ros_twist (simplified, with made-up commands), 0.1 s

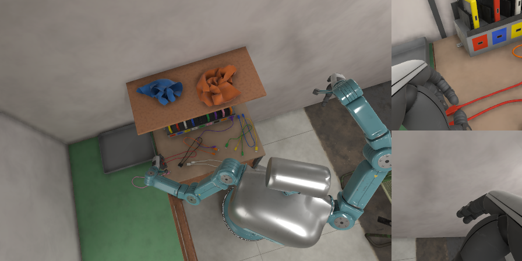R 472 -23 654, 0 0 -100, 100 0 0, 96, tips 15 -12 123, 21 106 124, 4 106 125. L 25 661 37, 29 -30 -91, -68 -73 2, 4, tips 18 -33 106, 18 -61 107, 6 -43 73. Base. Camera -167 205 1653, 27 21 -94, 39 -92 -9

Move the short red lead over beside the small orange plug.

right_twist: {linear: {x: 0.000, y: 0.000, z: 0.000}, angular: {x: 0.00, y: 0.00, z: 0.00}}
right_gripper: {position: 0.096}
right_thumb: {thumb_x: 0.000, thumb_y: 0.000, thumb_z: 0.000}
right_index: {index_x: 0.000, index_y: 0.000, index_z: 0.000}
right_middle: {middle_x: 0.000, middle_y: 0.000, middle_z: 0.000}
left_twist: {linear: {x: 0.082, y: 0.039, z: 0.003}, angular: {x: 0.04, y: -0.03, z: -0.18}}
left_gripper: {position: 0.003}
left_thumb: {thumb_x: 0.000, thumb_y: -0.027, thumb_z: -0.011}
left_index: {index_x: 0.000, index_y: 0.018, index_z: 0.000}
left_middle: {middle_x: 0.000, middle_y: 0.000, middle_z: 0.000}
cmd_vel: {linear: {x: 0.000, y: 0.000}, angular: {z: 0.00}}
